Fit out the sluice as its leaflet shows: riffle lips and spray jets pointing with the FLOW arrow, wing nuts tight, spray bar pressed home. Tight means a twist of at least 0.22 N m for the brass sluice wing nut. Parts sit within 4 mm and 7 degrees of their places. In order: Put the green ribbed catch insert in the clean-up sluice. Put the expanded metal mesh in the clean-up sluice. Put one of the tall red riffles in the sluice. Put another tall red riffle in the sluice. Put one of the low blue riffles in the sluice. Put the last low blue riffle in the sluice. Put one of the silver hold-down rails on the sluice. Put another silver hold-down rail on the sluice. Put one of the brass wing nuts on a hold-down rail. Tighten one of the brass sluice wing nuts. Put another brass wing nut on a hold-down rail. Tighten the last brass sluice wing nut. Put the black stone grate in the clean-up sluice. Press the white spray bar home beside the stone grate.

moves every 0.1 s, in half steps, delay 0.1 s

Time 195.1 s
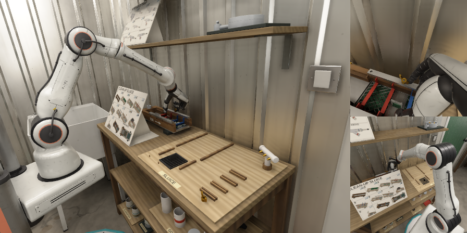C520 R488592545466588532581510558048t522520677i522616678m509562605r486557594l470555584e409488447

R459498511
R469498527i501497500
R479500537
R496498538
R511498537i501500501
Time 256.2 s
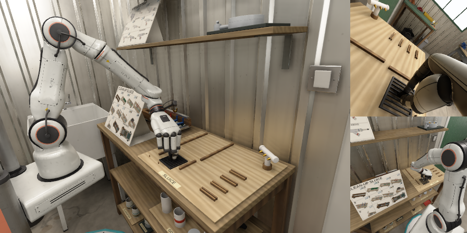C520 R490611439499600491550492413000t521555677i523578679m509561605r486557594l470555585e400482436

Rt500505498i501495498
Rt501513495i502489495m500500496r500500496l500501497
Rt502521493i503483492m500499495l501500496
R500498500t502520493i503482493m500500495r500500496l501501496
Rm500500495r500500496l501501496
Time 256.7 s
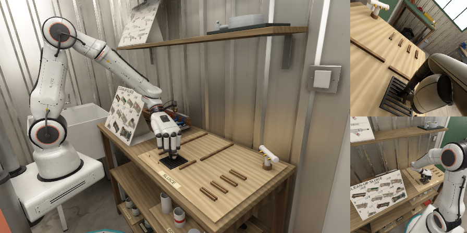C520 R490612439499600491550492413000t521557676i523577678m509561600r486557590l470556581e400482436

R500494500i503481492m500500495r500500496
R498490499m500500496r499501496l500501497
R498484499m500500496r499501496l500501497
R498476499m500500496r500501496l500501497
R500474500m500500496r500501496l500501497
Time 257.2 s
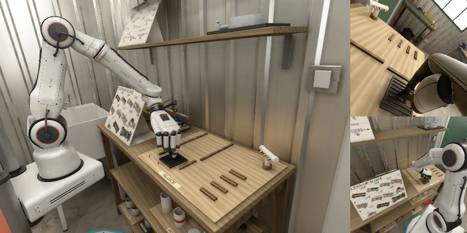C520 R490608439499600491550492413000t521557676i523576678m509562594r486558583l470558575e398482435

R500476500
R500482500m500501497r499502498l500501498
hold
Rm500502498r500502498
hold
hold
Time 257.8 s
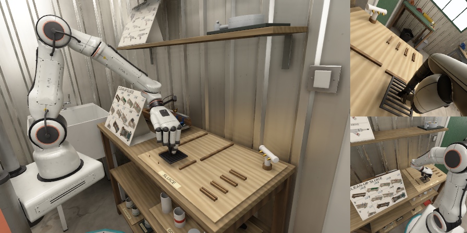C520 R490605439499600491549492413000t521557676i523576678m509564589r486561579l469559572e397481434

R501482507501498498500
R505462516502496496500
R512446533501494494500
R519438547501490489500
R525430562502486487500
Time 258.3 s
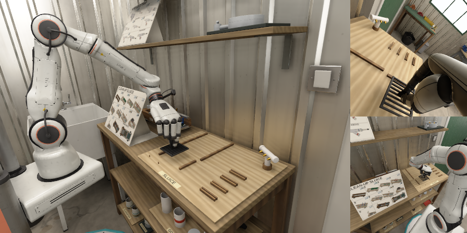C520 R493595446504600491554490416000t521557676i523576678m509564589r486561579l469559572e392480433

R526426569505486487500
R524428573505484487500
R521430578504480484500
R514440583505478482500
R507450589505474480500
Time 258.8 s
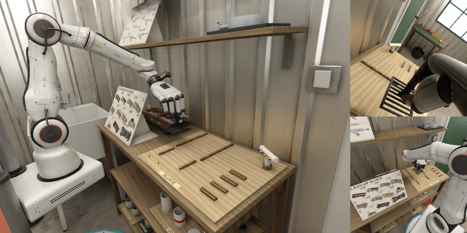C520 R500576468519598496565484426000t521557676i523576678m509564589r486561579l469559572e387479432

R500460594506470479500
R495466594505468480500
R491476594503466481500
R488482595502464483500
R485486597501464485500
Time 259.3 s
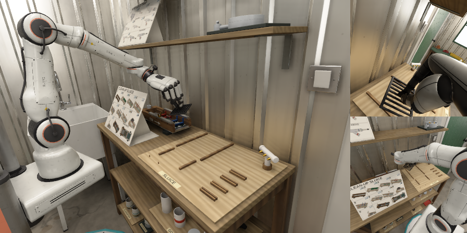C520 R499568495536593507581473448000t521557676i523576678m509564589r486561579l469559572e383478432

R484488599500464487500
R481494600498464490500
R479498599495464493500
R477498598491464496500
R477500598489464499500t503518494i503482493
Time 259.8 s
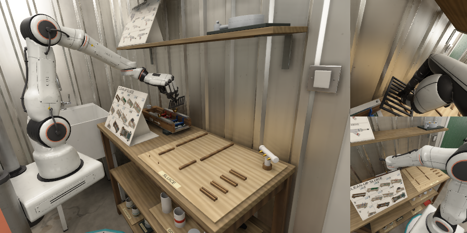C520 R493566523540590514590463479000t521557676i523576678m509564589r486561579l469559572e384479438

R475502599488466501500
R472504600485466504500
R470506599484466505500
R468508594483468507500
R465512592480470508500
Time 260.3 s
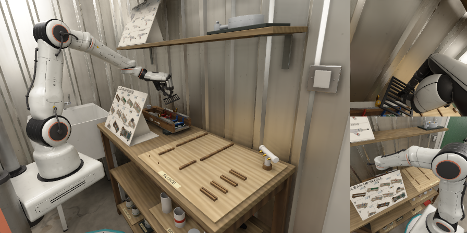C520 R485569550533594510593466512000t521558676i523577678m509564589r486561579l469559572e388483449

R460516589479472510500
R455520585481474511500
R448526581483476512500
R439534577483478512500
R431542571484482510500
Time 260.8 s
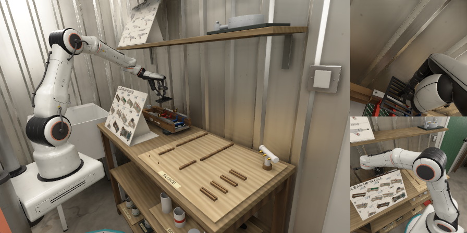C520 R471576573523597497590480539000t521558676i523577678m509564589r486561579l469559572e391490464

R433544562485484508500
R439544554487486509500
R455542540492490507500
R470540525496494504500
R486528511498496504500
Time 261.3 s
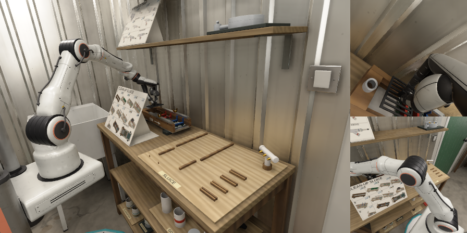C520 R456588586519597488586490550000t521558676i523577678m509564589r486561579l469559572e390498477

R497516501
R502506496
hold
hold
hold
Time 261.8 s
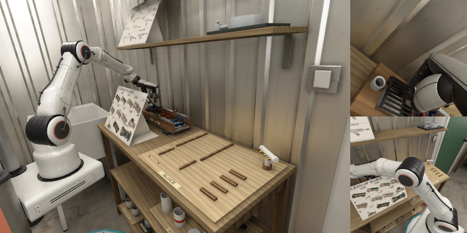C520 R455591586518598488585491551000t521558676i523577678m509564589r486561579l469559572e390499478

hold
hold
R502496496
hold
Rt504518493
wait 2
R497498496
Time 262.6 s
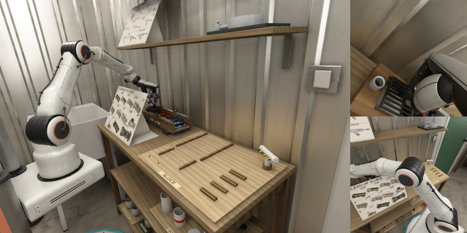C520 R455591586518598488585491551000t522558676i523577678m509564589r486561579l469559572e390498478

R495502497
R496504498
R498506499
R501506498
R499504497
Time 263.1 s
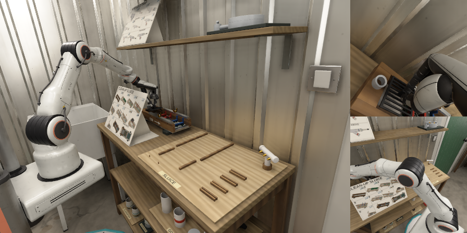C520 R455593586518598488585491551000t522558676i523577678m509564589r486561579l469559572e390499478

R497502501
R496502504
R497504501505500503500
R501508494511500505500
R505508489513500509500
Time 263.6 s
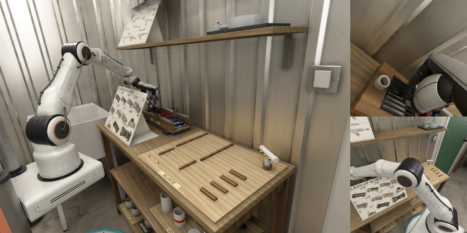C520 R454595587516598490586491551000t522558676i523577678m509564589r486561579l469559572e391499478

R505508489515500510500
R507506490512500508500
R504502491506500505500
R503498495
hold
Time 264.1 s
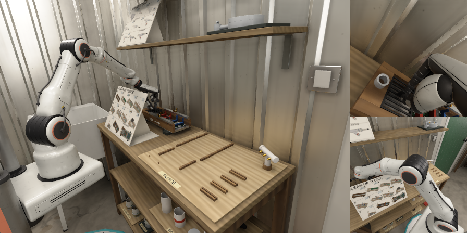C520 R455597586510600499586492551000t522558676i523577678m509564589r486561579l469559572e392496474

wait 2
R499500497t503513496i503485495
Rt501504499i501495499
Rt500499500i500501500
Rt500499500
Rt500498499i499502499
Rt500498500i499502500
Rt500494500i499506500m500499502r500499502l500499502
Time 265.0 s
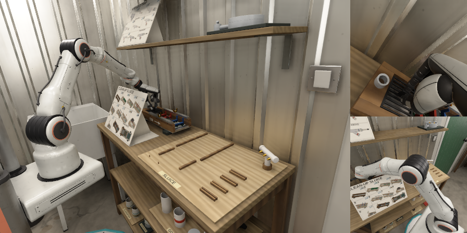C520 R455598586510600499586492550000t521555676i523579678m509564589r486561579l469559572e392496475

Rt500493501i499508500m500500503r500496504l500500504
Ri499505500m500498509r500497508l500499505
Rm500499506r500499506l502496505
Rm499499509r500500504l501497506
Rt500499500m499500507r500500503l500500504
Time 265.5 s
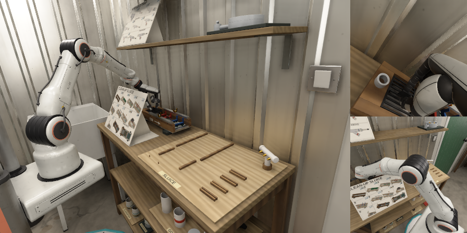C520 R455598586510600499586492550005t521548677i522586678m509562597r486557587l470556579e392496475

Rm500500507r500500503l500501504
Rr500500503
Rm500500502r500500503
R502494496t500497500i500502500r500500503l501499501
R502478496t500492500i499508500
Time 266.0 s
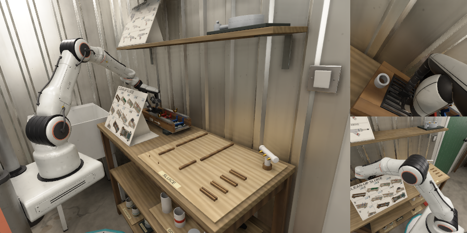C520 R455598586510600499586492550006t521547677i522586678m509562605r486557592l469556584e392496474

R504460491503502499500t500487500i499513500
R515444474504508496500t500484500i499517500
R528436454508514493500t500483500i500518500
R539432437511518492500t500482500i500517500
R547434425511522492500t500482500i500517500
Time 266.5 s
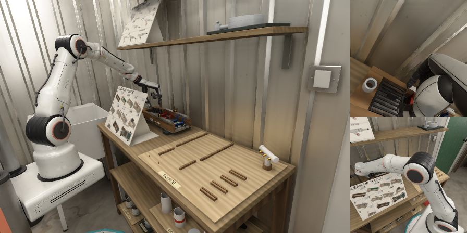C520 R460585579513599503589486543038t521526677i521608678m509562605r486557594l470555584e390490465

R550444418512526490500t500482500i500517500
R554456415512526490500t500483500i500517500
R557466408513528488500t500485500i500514500
R559474404513530488500
R558482406513530488500
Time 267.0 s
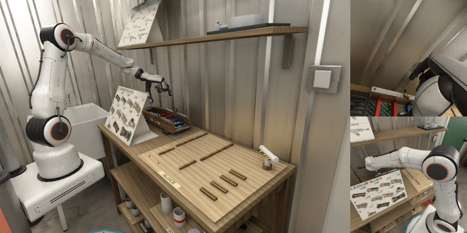C520 R475572557524596512595474518078t521499677i521635678m509562605r486557594l470555584e388483450

R560484407512530490500
R561488405512530490500
R561492405512530490500
R558494406512530490500
R561494405510530489500
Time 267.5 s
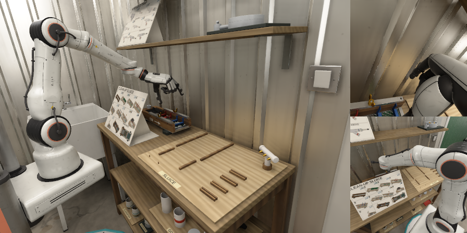C520 R492569533535592516593466489081t521496677i521636678m509562605r486557594l470555584e387480441

R560496407509530491500
R560498407511530492500
R560498407511530492500
R559498409510530494500
R562500408510530494500
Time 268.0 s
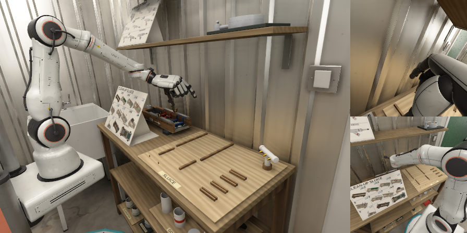C520 R510568508545588515584463460081t521496677i521636678m509562605r486557594l470555584e389480438

R562500408510528494500
R559500409509528496500
R561502405511530496500
R562504408510530498500
R562504408510530498500
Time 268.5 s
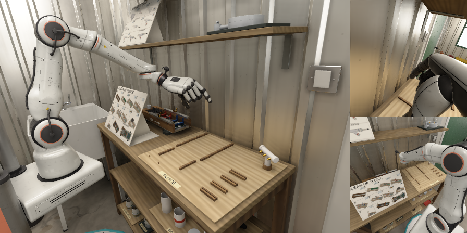C520 R528568483551585512570467436081t521496677i521636678m509562605r486557594l470555584e395481437

R562504408510528498500
R562504408510528498500
R561506410512528499500
R558510411511528501500
R561512410511528501500
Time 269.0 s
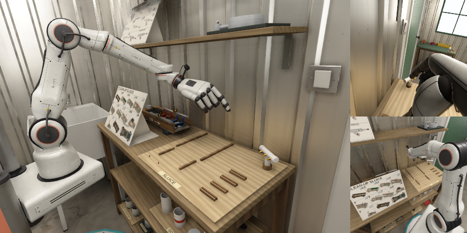C520 R545570458553584508551476418081t521496677i521636678m509562605r486557594l470555584e407485437

R562514408512528504500
R560518412512526504500
R560524412512526504500
R558536415513524505500
R555546418513524506500
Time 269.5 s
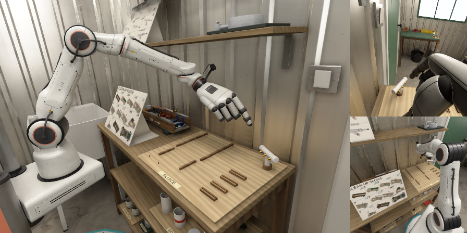C520 R563575434551586506530489405081t521496677i521636678m509562605r486557594l470555584e423493435

R550552427511522505500
R542552438509518504500
R532548449507514504500
R523540462506512501500
R512526481
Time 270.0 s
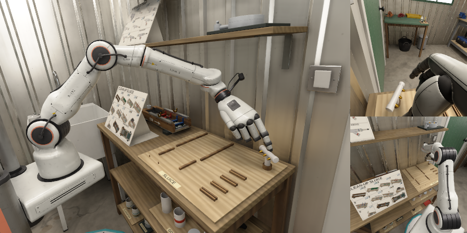C520 R575590416546588506513500401081t521496677i521636678m509562605r486557594l470555584e439506431

R504516493
R498506499498500499500
hold
R497498501
hold
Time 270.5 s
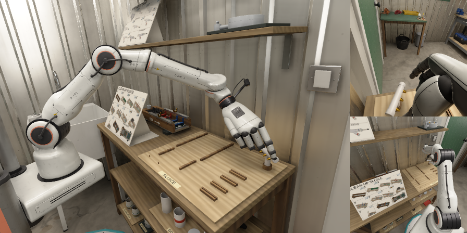C520 R576593415547588505512500401081t521496677i521636678m509562605r486557594l470555584e440507431

hold
hold
R496498503
R494498504
R495496502
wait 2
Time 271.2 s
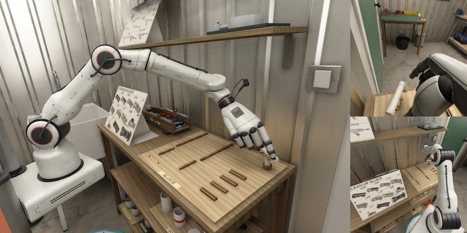C520 R576593415547588505512500401081t521496677i521636678m509562605r486557594l470555584e440507432

hold
R507512499
R518524500
R522532500
R521526502
R515520501
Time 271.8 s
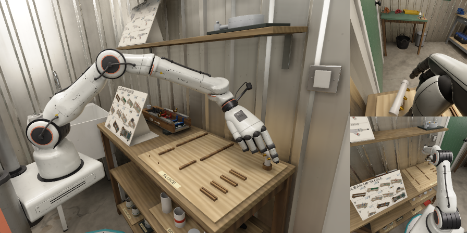C520 R580599415546588505512500401081t521496677i521636678m509562605r486557594l470555584e445513432

R509512500
R505504498
R501500498
R498498499
hold
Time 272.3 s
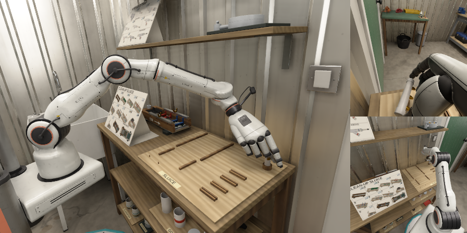C520 R583602415547588505512500401081t521496677i521636678m509562605r486557594l470555584e447515432

hold
Rt500503500i500496500
hold
Rt500503500i500496500
Rt500503500i500497500
Rt500503500i500497500
Rt500503500i500496500
Rt500503500
Ri500496500
Rt500503500i500496500
hold
Rt500503500i500496500
Rt500504500i500495500m500500499
Rt501517500i501482500m500500496r500500496l500501497
Rt501530499i502470498m500499495l501500496
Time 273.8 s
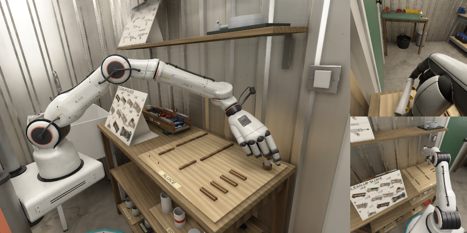C520 R583602415547588505512500401065t521506677i521623678m509562604r486557593l470556584e447515432

Rt501533498i502468497m500500495r500500496l501501496
Rt502535497i503467496m500500495r499500496l501501496
R497494501m500500496r499500496
R497488501t502534497m500500496r500501496l500501497
R498478499m500500496r500501496l500501497
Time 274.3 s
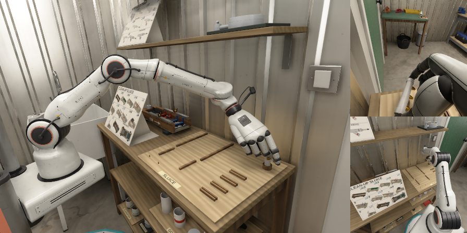C520 R583601415547588505512500401063t521507677i522622678m509562596r486557586l470557578e446515432

R498470499i502467496m500500496r500501496l500501497
R496468498m500500496r500501496l500501497
R497472501
R497480501m500501497r499502498l500501498
hold
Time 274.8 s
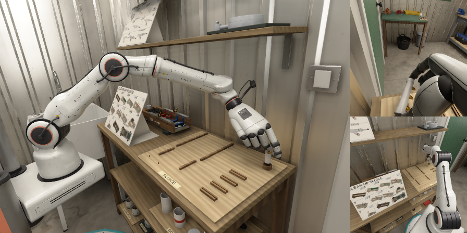C520 R583595415547588505512500401063t521507677i522622678m509562590r486559581l469559573e445513432

Rm500502498r499502499
hold
hold
R490482506
R483464516499496497500
R469448531497490496500
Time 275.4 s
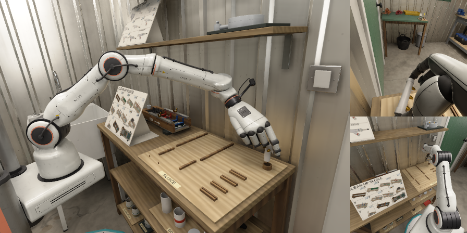C520 R581591417548588506513500401064t521507677i522622678m509564588r485560580l469560573e443510432

R455446545495486497500
R445440555493482496500
R440442562495480497500
R435446571495478497500
R434456574495476497500
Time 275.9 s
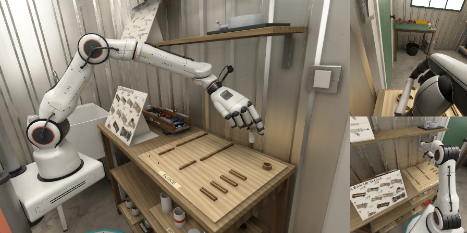C520 R567576433550586509530493405064t521507677i522622678m509564588r485560580l469560573e425494435

R434468579495476497500
R433474580495476497500
R434480583495474497500
R433482585496472500500
R435486584496472500500
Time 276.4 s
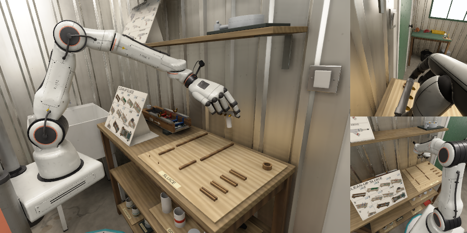C520 R549569455550585516551486415064t521507677i522622678m509564588r485560580l469560573e407484435

R435488586496472500500
R435492586497472501500
R435492584499472502500
R436494582499472502500
R438494583499472502500
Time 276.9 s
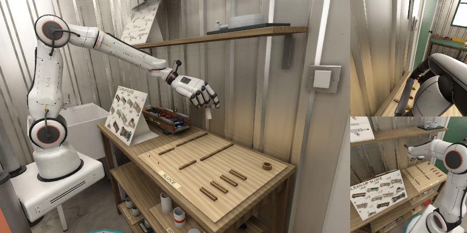C520 R531567479545586525570482431064t521507677i522622678m509564588r485560580l469560573e393480434

R437496585499472502500
R438496588501470503500
R439498586500470504500
R440498584500470504500
R440498584501470503500
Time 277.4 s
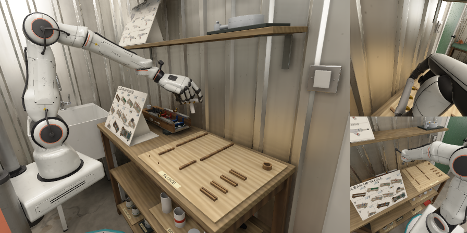C520 R513566503536587534586482452064t521507677i522622678m509564588r485560580l469560573e386479432

R439498586503470504500
R440498588502470505500
R441498587502470505500
R441500587502470505500
R441500587502470505500
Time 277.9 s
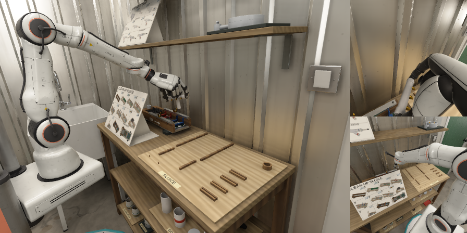C520 R495566527524587542596485477064t521507677i522622678m509564588r485560580l469560573e383478432

R442498589502468505500
R442498589502468505500
R443500588499470506500
R443502588499470506500
R443500588502468505500
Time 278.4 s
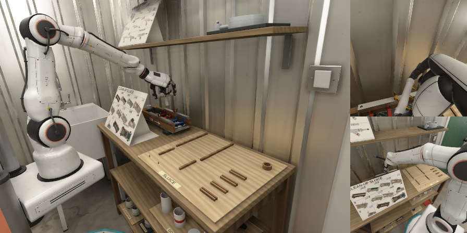C520 R478567551508589545599489505064t521507677i522622678m509564588r485560580l469560573e384479437

R442502589502468505500
R444502588502470505500
R446504589501470507500
R448504586501472507500
R453504580502474505500
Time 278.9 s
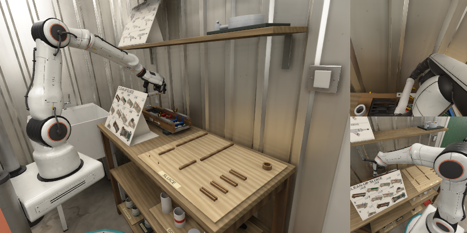C520 R461568575491589544595494532064t521507677i522622678m509564588r485560580l469560573e388482446

R453506580503474504500
R459510578500474504500
R460514576500476504500
R464518571502478505500
R472524555503482504500
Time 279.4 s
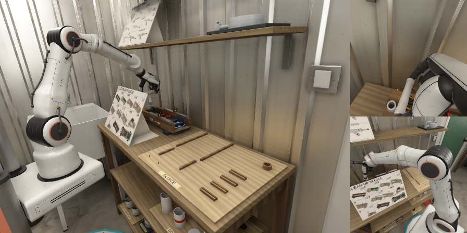C520 R448572595478589539585498552064t521507677i522622678m509564588r485560580l469560573e393488460

R481528538504488502500
R491524518504494502500
R497516505
R503508499
hold
